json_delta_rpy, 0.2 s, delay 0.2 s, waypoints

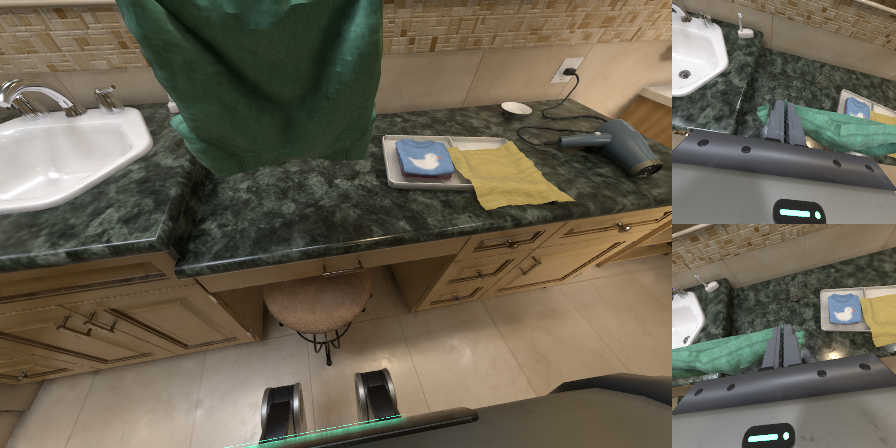R 421 -89 435, 79 3 -62, 4 -100 0, 3. L 414 120 436, 79 3 -62, 3 -100 0, 3. Base. Head -8 50. Camera 113 -11 430, 64 -9 -76, -14 -99 0

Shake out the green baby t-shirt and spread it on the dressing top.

{"right": {"position": {"x": 36.7, "y": 0.5, "z": 1.2}, "rotation": {"roll": 0.2, "pitch": -7.6, "yaw": -0.4}, "grip": 0.03}, "left": {"position": {"x": 37.1, "y": 0.5, "z": 1.1}, "rotation": {"roll": 0.2, "pitch": -7.5, "yaw": 0.1}, "grip": 0.02}, "base": {"forward": 0.2, "left": -0.1, "turn_left": 0.0}, "head": {"pan": -0.1, "tilt": 0.1}}
